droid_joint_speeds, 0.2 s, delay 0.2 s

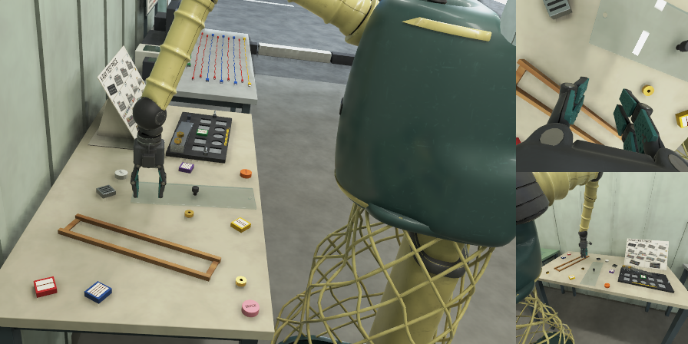R joints 116 -7 28 98 -50 -30 -47, 679 72 106, -1 -1 -100, -93 -36 1, 55. Torso joints 840. Base. Camera 233 1157 835, 12 -87 -48, -97 -20 13

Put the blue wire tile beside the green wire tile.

[-0.16, -0.22, 0.28, -0.34, -0.07, -0.32, -0.47, 0.48, -0.005, 0.000, 0.000, 0.00]
